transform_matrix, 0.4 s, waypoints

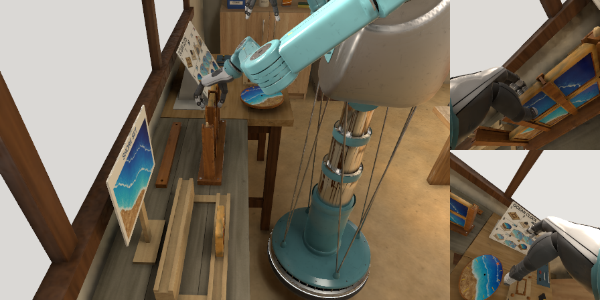R 390 -261 393, 0 0 -100, 100 0 0, 96, tips 15 -12 123, 21 106 124, 4 106 125. L 475 111 206, 8 2 -100, -96 -28 -9, 41, tips 15 -19 124, 21 -75 125, 4 -75 125. Base. Camera 146 1018 761, 23 -75 -62, -96 -29 0
right matrix: 0.000 1.000 0.000 0.390 1.000 0.000 0.000 -0.261 0.000 0.000 -1.000 0.393; gripper: 0.096; thumb: 0.015 -0.012 0.123; index: 0.021 0.106 0.124; middle: 0.004 0.106 0.125
left matrix: 0.278 -0.957 0.084 0.475 -0.961 -0.277 0.020 0.111 0.004 -0.086 -0.996 0.206; gripper: 0.041; thumb: 0.015 -0.019 0.124; index: 0.021 -0.075 0.125; middle: 0.004 -0.075 0.125
base: 0.000 0.000 0.000

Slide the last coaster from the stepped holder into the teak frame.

right matrix: 0.001 1.000 0.000 0.390 1.000 -0.001 0.000 -0.261 0.000 0.000 -1.000 0.393
left matrix: 0.278 -0.957 0.084 0.470 -0.961 -0.277 0.020 0.127 0.004 -0.087 -0.996 0.262; index: 0.021 -0.076 0.126; middle: 0.005 -0.074 0.124
